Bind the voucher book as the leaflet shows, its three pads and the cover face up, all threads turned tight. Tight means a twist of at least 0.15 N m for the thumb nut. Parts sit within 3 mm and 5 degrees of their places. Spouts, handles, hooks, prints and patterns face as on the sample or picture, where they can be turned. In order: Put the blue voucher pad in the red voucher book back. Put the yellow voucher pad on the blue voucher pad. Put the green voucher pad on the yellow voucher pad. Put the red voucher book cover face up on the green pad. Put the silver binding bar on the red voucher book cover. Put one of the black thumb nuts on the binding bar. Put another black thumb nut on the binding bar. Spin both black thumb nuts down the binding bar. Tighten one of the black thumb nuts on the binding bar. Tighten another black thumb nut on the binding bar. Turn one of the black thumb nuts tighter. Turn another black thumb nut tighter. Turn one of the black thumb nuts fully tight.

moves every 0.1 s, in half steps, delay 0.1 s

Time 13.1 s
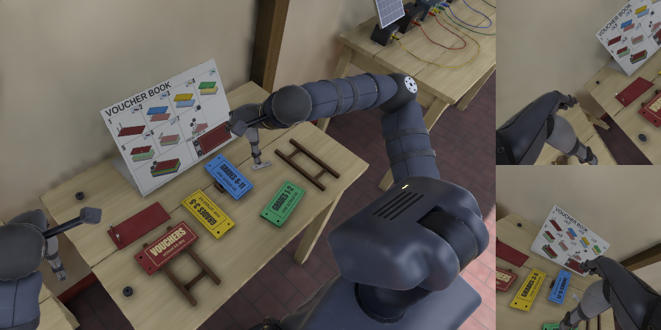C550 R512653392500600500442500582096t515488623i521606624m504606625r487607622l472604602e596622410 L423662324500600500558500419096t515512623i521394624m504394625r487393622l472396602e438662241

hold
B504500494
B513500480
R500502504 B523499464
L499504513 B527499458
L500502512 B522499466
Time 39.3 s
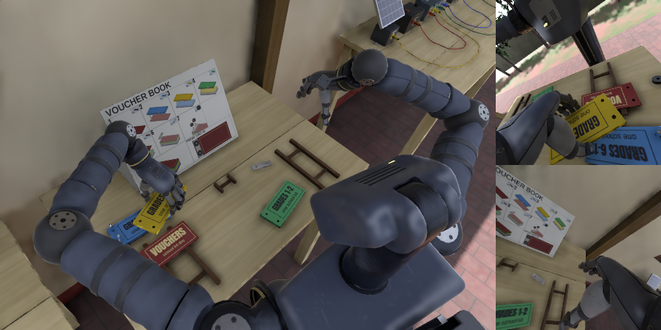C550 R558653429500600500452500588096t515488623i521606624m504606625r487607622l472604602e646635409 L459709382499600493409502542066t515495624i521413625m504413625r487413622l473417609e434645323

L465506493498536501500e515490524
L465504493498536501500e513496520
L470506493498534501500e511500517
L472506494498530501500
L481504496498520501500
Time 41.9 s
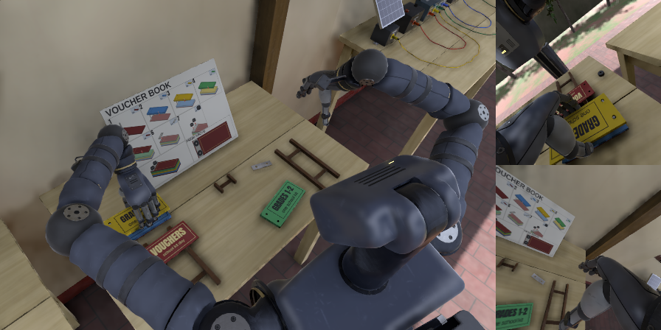C550 R558653429500600500452500588096t515488623i521606624m504606625r487607622l472604602e646635409 L444716377495600492434503575066t515495624i521413625m504413625r487413622l473417609e437648328

L502502499
L503502498
L502504499
hold
L500502500
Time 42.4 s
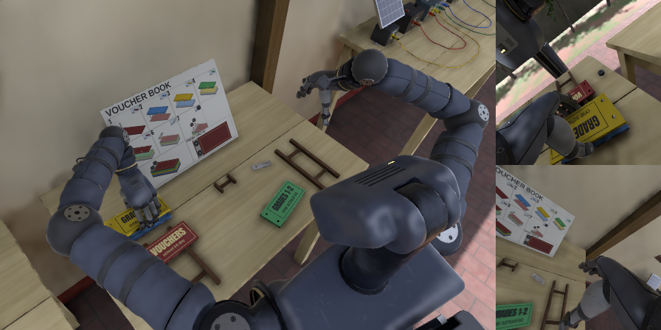C550 R558653429500600500452500588096t515488623i521606624m504606625r487607622l472604602e646635409 L444717377495600492434503575066t515495624i521413625m504413625r487413622l473417609e437648328

hold
hold
Li499514500l500501500
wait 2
L500500500502500503500
L502502499503502505500
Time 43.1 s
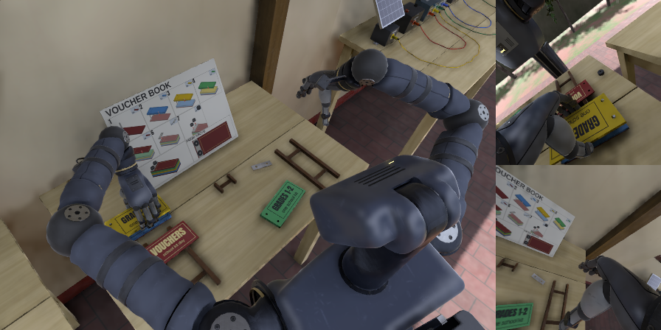C550 R558653429500600500452500588096t515488623i521606624m504606625r487607622l472604602e646635409 L444717377494600493434502575066t515495624i521413626m504413625r487413622l473418609e437648328

L503506498504502507500
L503510498504500507500
L502514499503500505500e499496498
L500520500e502500503
L500522500
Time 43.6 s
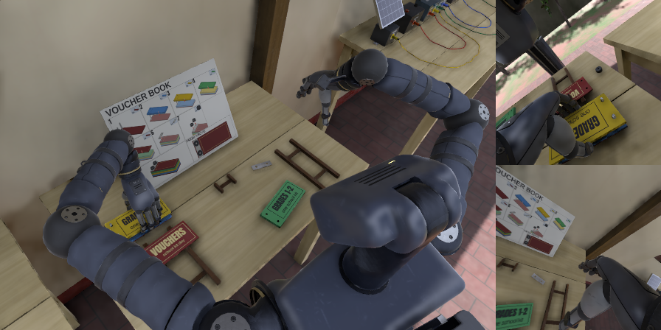C550 R558653429500600500452500588096t515488623i521606624m504606625r487607622l472604602e646634409 L444720376489599495435496576066t515495624i520413626m504413625r487413622l473418609e436648327

L500520500t500481499i500511500m501505500r501502500
L500512500t500494500i500504500m500502500r500501500
Lt500501500i500499500m500499500r500499500l500499500
L500504500t500502500i500498500m500498500r500498500l500497500
L500504500t500503500i500496500m500496500r500496500l500497500
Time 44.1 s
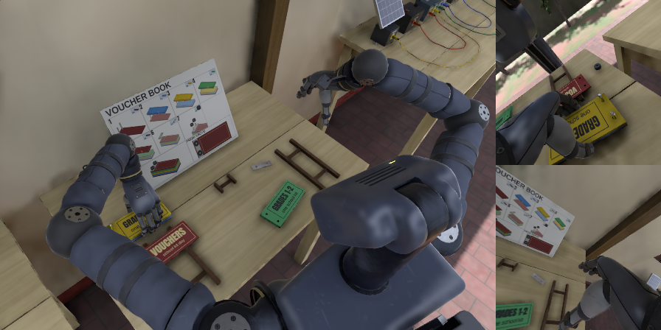C550 R559653429500600500452500588096t515488623i521606624m504606625r487607622l472604602e646635409 L444723376490599495434497575070t515497624i521412626m504412625r488412622l473416609e437649328

Lt500503500i500496500m500495500r500495500l501498500
Lt500506500i500494500m500494500r500493500l500488497
Lt500504500
Li500497500m500497500
hold
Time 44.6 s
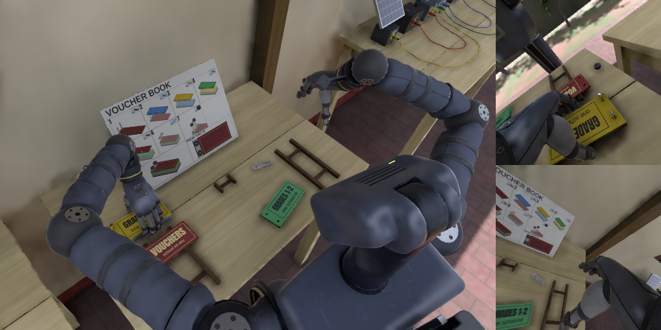C550 R559653429500600500452500588096t515488623i521606624m504606625r487607622l472604602e646635409 L444724376489599495434497575083t515503624i521405626m504405625r488404622l473403606e437649327

hold
R513498499 L500490500
R528496496 L500480500
R552494493 L504466500t500499500
R575494491 L510456501
R591496491 L528456506500498500500
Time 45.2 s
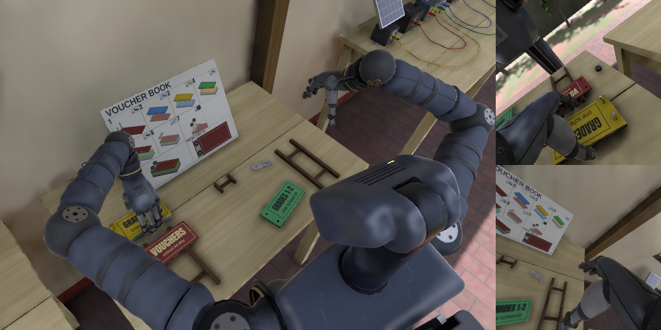C550 R564653429500600500452500588096t515488623i521606624m504606625r487607622l472604602e651636406 L444720377490599495435497576083t515503624i521405626m504404625r488404622l473403606e436648327

R598498491 L550460512500496500500t500502500i500498500m500498500r500498500l500498499e507474507
R594502491 L573472518499494498500
R582506491 L589480522499492498500i500498500
R558504495 L599486523499492498500e521492529
R536504497 L602488524499492498500e526490534
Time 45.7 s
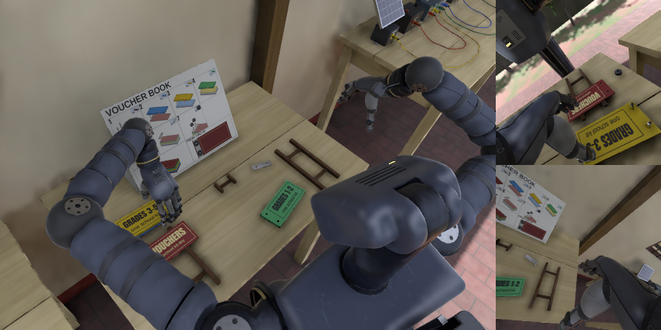C550 R589653426500600500452500588096t515488623i521606624m504606625r487607622l472604602e670644390 L460710380490599495431497573087t515504624i521402626m504402625r488402622l473401605e438643330

R517502497 L603490525501492497500e529496539
L603490525501492497500e532496539
L603490525500492496500e535498542
L603492525501492497500e538502542
L604498523499492498500e545504545
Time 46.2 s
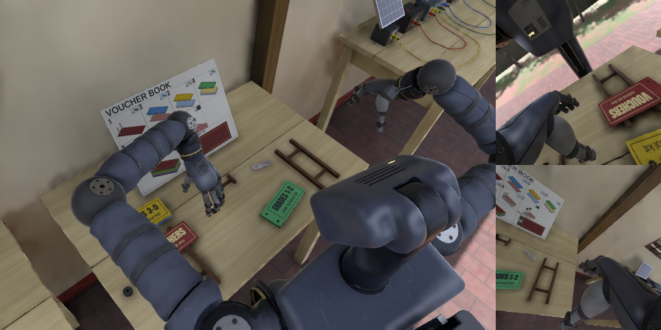C550 R594653426500600500452500588096t515488623i521606624m504606625r487607622l472604602e673645386 L488707387492599493426499567087t515504624i521402626m504402625r488402622l473401605e447641340

L604502523499494498500e548504543
L603506525501492497500e552510545
L603510525501492497500e555512543
L602512524501492497500e557524542
L602510524501492497500e558536539
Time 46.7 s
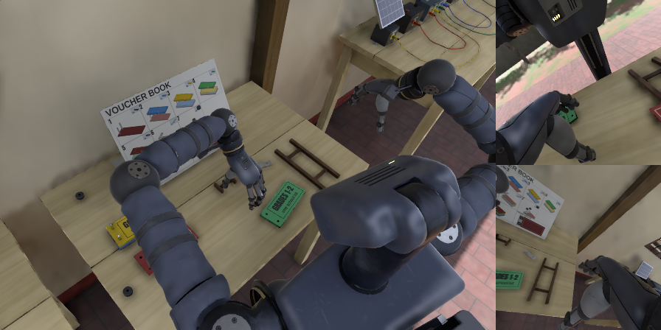C550 R594653426500600500452500588096t515488623i521606624m504606625r487607622l472604602e673646387 L520709394494599492421500561087t515504624i521402626m504402625r488402622l473401605e464645355

L602510524501492497500e564530538
R500500500 L599514523501494497500e566532534
L585520520501494497500e558548525
L569528516501494497500e548556517
L542538511e537556510
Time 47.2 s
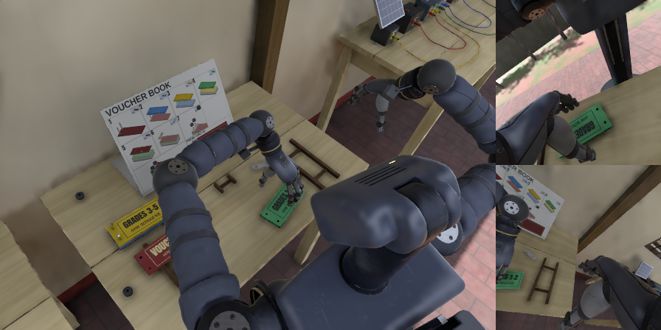C550 R594653426500600500452500588096t515488623i521606624m504606625r487607622l472604602e673646387 L546713400496600491417502556087t515504624i521402626m504402625r488402622l473401605e480656363

L522540505e523548502
L507534500
L502524499
L500512500500500500500
hold
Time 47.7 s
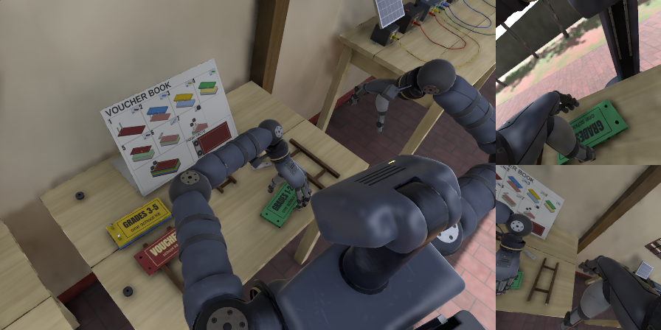C550 R594653426500600500452500588096t515488623i521606624m504606625r487607622l472604602e673645386 L550721401497600491417502555087t515504624i521402626m504402625r488402622l473401605e484664363

hold
L500506500
L498514501e500514496
L498520501e501524494
L498522501t500495500i500503500m500505500r500504500l500501501e504526495
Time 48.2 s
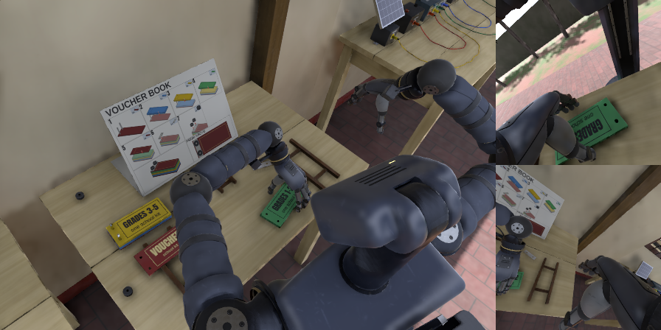C550 R594653426500600500452500588096t515488623i521606624m504606625r487607622l472604602e673645386 L550723401497600491417502555087t515504624i521402626m504402625r488402622l473401605e484665363

L500520500t500494500i500504500l500502501
L500514500t500494500i500504500m500505500r500505500l500503501
L500508500t500494500i500504500m500505500r500505500l500505502
Lt500494500i500504500m500505500r500505500l500505502
Li500504500m500505500r500505500l499506502
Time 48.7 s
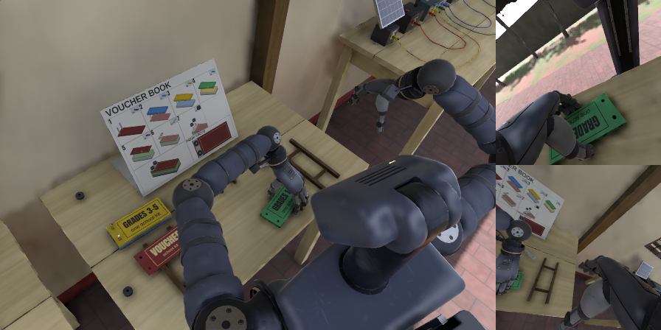C550 R594653426500600500452500588096t515488623i521606624m504606625r487607622l472604602e673645386 L550727402497600491417502555074t516498624i521408626m504409625r488409622l473408608e485670362

Lt500494500i500504500m500505500r500505500l499505501
Lt500499500i500504500m500505500r500505500l500503500
Li500504500m500500501r500499500
Lt499495500i500501500m500501500r500500499
Lt500484500i500504500m500502500r500501500l499497498
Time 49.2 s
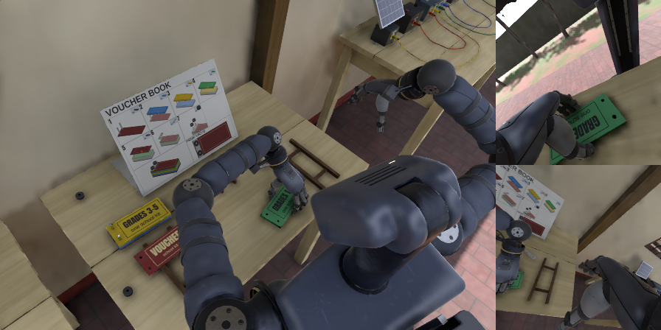C550 R594653426500600500452500588096t515488623i521606624m504606625r487607622l472604602e673645386 L550727402497600491417502555070t516497624i521412626m504412625r488413622l474417611e485670362

Lt501475499i500508500m500505500r500503500l499497498
Lt501473498i500511500m500507499r500504500l499497498
Li500512500m500508499l499497498
Ll499498498
L499500498
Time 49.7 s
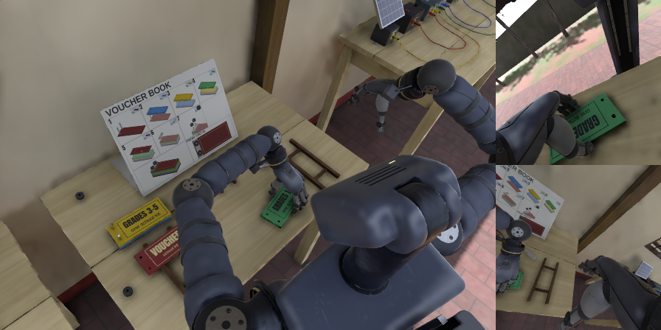C550 R594653426500600500452500588096t515488623i521606624m504606625r487607622l472604602e673645386 L550727402497600491417502555067t516494624i521412626m504412625r487412621l474418611e485669362

L499494498
L499484498
L500468500
L500458500
L494450499
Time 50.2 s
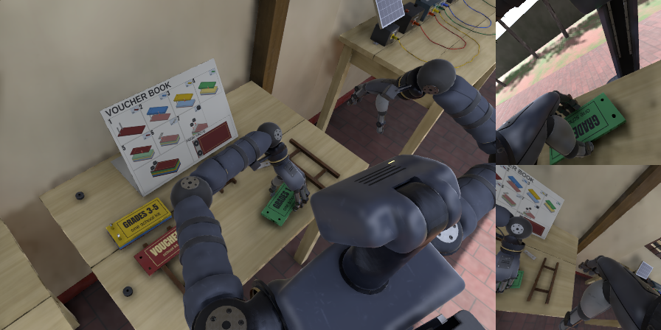C550 R594653426500600500452500588096t515488623i521606624m504606625r487607622l472604602e673645386 L550723402497600491417502555067t516494624i521412626m504412625r487412621l473416609e484668362

L485448495
L464456492500502500500e464472492
L440466488500504500500
L418476483500506500500
L405482479499508498500
